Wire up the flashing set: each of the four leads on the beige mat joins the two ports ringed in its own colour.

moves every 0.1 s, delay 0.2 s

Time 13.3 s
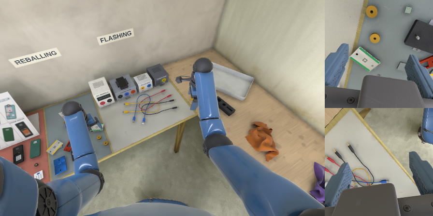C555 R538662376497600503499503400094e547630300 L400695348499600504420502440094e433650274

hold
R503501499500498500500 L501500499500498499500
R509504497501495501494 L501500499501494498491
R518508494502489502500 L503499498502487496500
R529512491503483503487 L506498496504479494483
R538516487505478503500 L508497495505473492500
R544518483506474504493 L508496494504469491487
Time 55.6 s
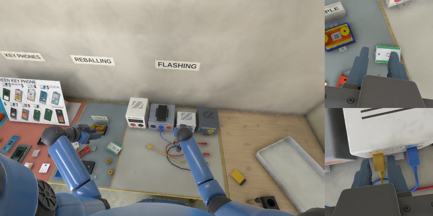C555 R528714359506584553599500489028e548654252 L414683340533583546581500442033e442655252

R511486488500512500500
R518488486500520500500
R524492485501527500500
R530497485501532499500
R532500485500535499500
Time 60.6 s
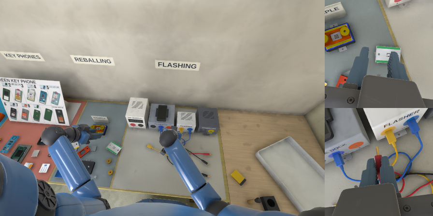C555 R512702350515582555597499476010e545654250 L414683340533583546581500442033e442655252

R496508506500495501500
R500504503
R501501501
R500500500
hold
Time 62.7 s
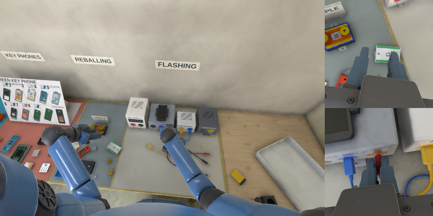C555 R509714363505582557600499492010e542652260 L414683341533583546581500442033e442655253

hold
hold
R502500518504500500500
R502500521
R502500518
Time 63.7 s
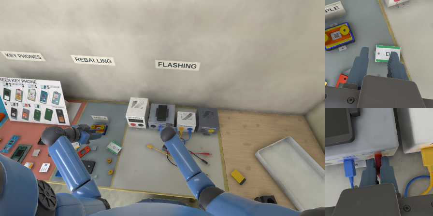C555 R509714363505582557600500492010e542652260 L414683341533583546581500442033e442655253

hold
hold
R500500499500500500513
hold
hold
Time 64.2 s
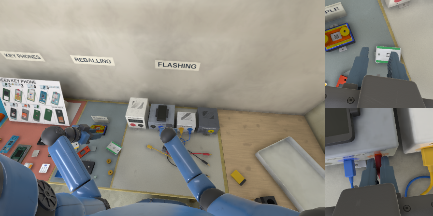C555 R508714362505582558600500492010e542652259 L414683340533583546581500442033e442655252

hold
L501500499
R500496498 L507501499500501500500
R501492496 L515502499500503500500
R504487491500499500500 L528504498499506500500
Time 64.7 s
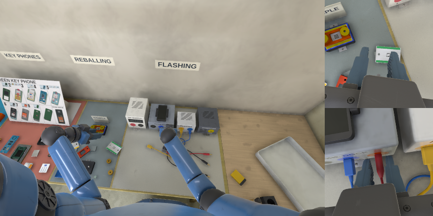C555 R508714362505582558600500492023e542652258 L414683340533583546581500442033e442655252

R510483486499498500500 L540507496499508501500
R522481482500496500500 L550508495500510501500
R533481478500495500503 L557508494500511500500
R542484474500493500500 L560509494499511500500
R548486474500492500504 L560509495499512501500
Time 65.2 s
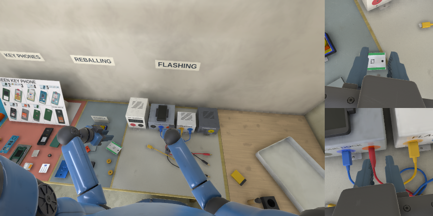C555 R513707355503582557600500495023e547654250 L432686339537584541573500432033e447655246

R552487475500492500500 L559510495499512501500
R553488477499492500500 L558510495499512500500
R553490479499492499500 L558510495500512500500
R554490481500492499503 L559509495500512500500
R555490481500492500500 L559509495499511500500
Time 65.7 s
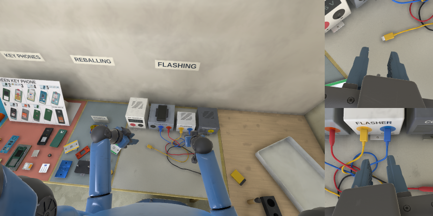C555 R540699341494582556599500510027e554655229 L465691336543585530556500417033e446655240

R555490481500492500500 L559510496499511501500
R555491482500492499500 L559510496500512501500
R556491482499493499500 L559509495500512500497
R557491482499493499500 L559509495499512500500
R555491482499492499504 L558509496499512501497
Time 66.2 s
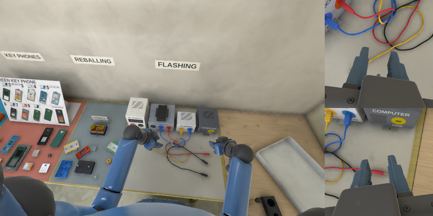C555 R570693330485582555597500526030e547654225 L498697333547586519537500407033e445655246

R550492483499493500500 L559509496500512501500
R543493486499494500500 L559509496500512500500
R531495490499496499500 L559509496500511500500
R519497494499497500500 L557510496500511501500
R509498497 L551513496500511501500
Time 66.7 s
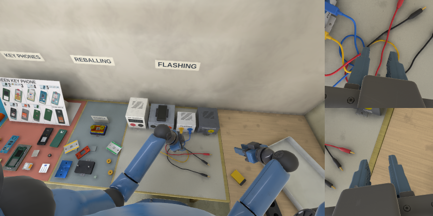C555 R597688320478582552592500539034e552655237 L530703330549587507515500401030e455654260

L545515496500510501500
L534517497500509500500
L523517498500507500500
L513514500500504500500
L507509500500502500500
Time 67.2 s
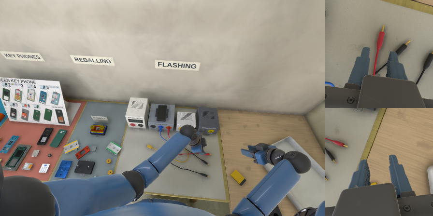C555 R602687319477583551591500542034e555655240 L556711327547588498495500400030e471647273

L502504500500501500500
hold
hold
L500500500
R500500500
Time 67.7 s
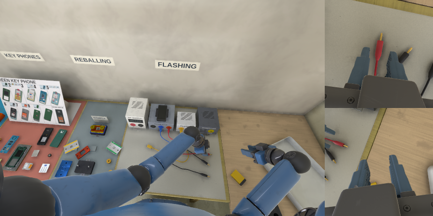C555 R603687319477583551591500541034e556655240 L560715327547588496490500400030e476645276

L503503500
L505507499
L507510498
L507512499
L505512500
L503511499
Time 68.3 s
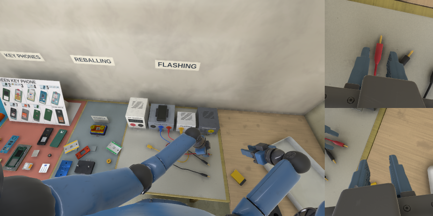C555 R603687319477583551591500541034e556655240 L562718326547588495490500400030e478644277

L502507499
L500505500500500500470
L500502500
hold
hold
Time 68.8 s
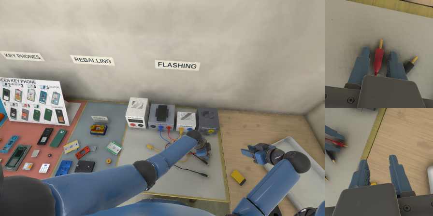C555 R603687319477583551591500541034e556655240 L564723326547588496490500400030e481641280

hold
hold
hold
L500499501
L499494501
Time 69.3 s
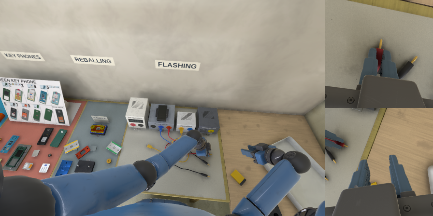C555 R603687319477583551591500541034e556655240 L564723326547588495490500400010e481641280

L498484501
L494476500500498500500
L489468502500494500500
L482464505500490500500
L473466509500486500500
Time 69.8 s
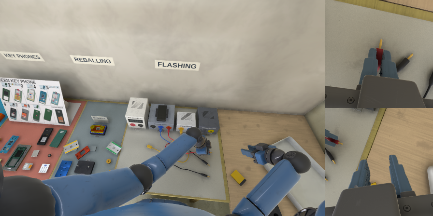C555 R602687319477583551591500541034e555655239 L562715326547588497493500400010e478644277

L464473512500482500500
L456482515499480500500
L450491517499479500500
L447497518500479500500
L445500519501479501500
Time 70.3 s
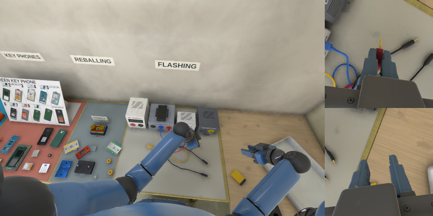C555 R603687319477583551591500541034e556655240 L543700333546588511524500403010e464651268

L445500518500479501500
L445500518500479500500
L444501516500479500500
L444501514500479501500
L444500513500479501500
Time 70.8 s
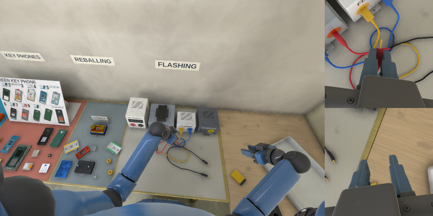C555 R603687319477583551591500541034e556655240 L513700343538588528560499420010e452654258

L443500511500479501500
L442501510500479500500
L442501510501479500500
L442501510501479501500
L444503510500479501500
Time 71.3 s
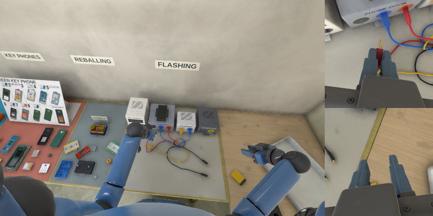C555 R603687319477583551591500541034e556655240 L481700350524588540587499450010e446655250

L449506513500480501500
L457509515500483501500
L469512515500487501500
L481513513500491500500
L491510509
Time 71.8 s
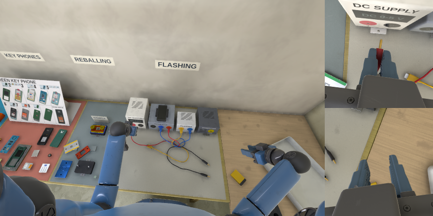C555 R603687319477583551591500541034e556655240 L454703356508588546599500484010e445655249

L498506505500499500500
L500503502
hold
hold
hold
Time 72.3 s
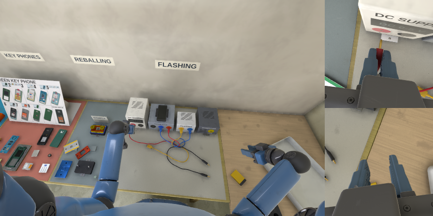C555 R603687319477583551591500541034e556655240 L450707360505588547599500490010e445655252

hold
L501504501
L501510502
L500515504
L500516505501500501500
L500511506
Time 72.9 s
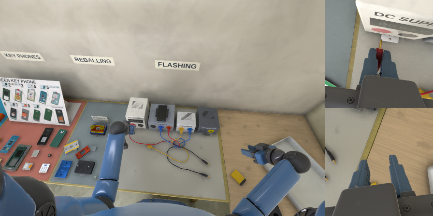C555 R603687319477583551591500541034e556655240 L451711361505588547599500490010e445655254

L501505506
L501501507
L501499508
L501499509
L501500509
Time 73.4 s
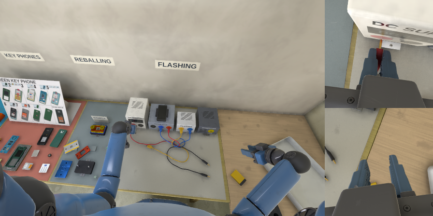C555 R603687319477583551591500541034e556655240 L451714365504588547599501490010e446654257

L501499512501500499500
L502499513502500499500
L502499513
L501499513503500500500
L501499512
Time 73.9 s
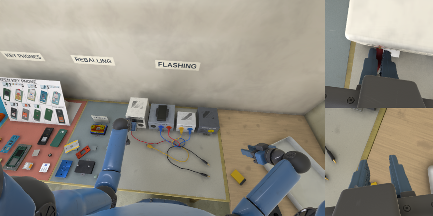C555 R603687319477583551591500541034e556655241 L451715370505588547599500490010e446654263

hold
hold
L502499516
L502499520504500499500
L502499517
L501499512503500500500
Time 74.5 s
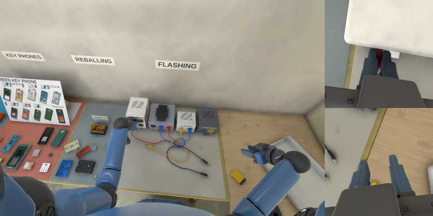C554 R603687320477583551591500541034e556655242 L452715370504588546600500490010e446654265

L501499505502500500500
L500499499
L501499499501501500500
L501499499
hold
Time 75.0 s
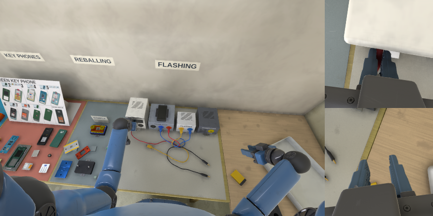C555 R603687319477583551591500541034e556655239 L451714368504588547600500490010e446654260

hold
L501499499500500499513
hold
hold
hold
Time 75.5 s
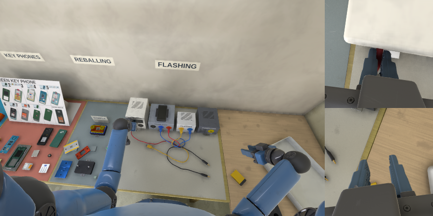C555 R603687319477583551591500541034e556655239 L451714368504588547600500490010e446654261

hold
hold
hold
L499497499
L500493496
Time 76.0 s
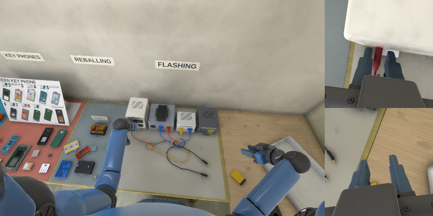C555 R603687319477583551591500541034e555655240 L451714368505588547599500490023e446654261

L504488492500503500500
L510486488501506500500
L521486485501512500500
L533490482501518500500
L545494482502523499500
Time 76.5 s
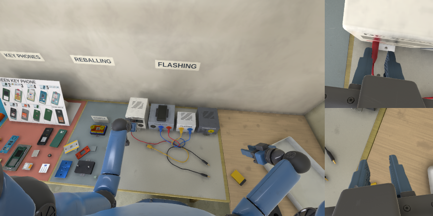C555 R603687319477583551591500541034e556655239 L453710364507588547599500486023e446654257

L552498480502528499503
L555499480501530499500
L555500479501530498500
L555500478502530498500
L555500477501530498500
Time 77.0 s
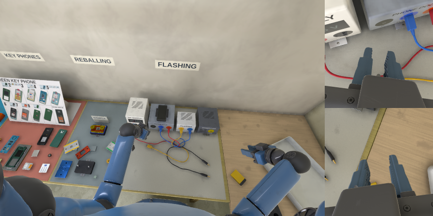C555 R603687319477583551591500541034e556655240 L478707354528587541582500443023e446655251

L555499478501531498500
L555499478501531497500
L555499477500530497500
L554500477500530498503
L553500477500531498500
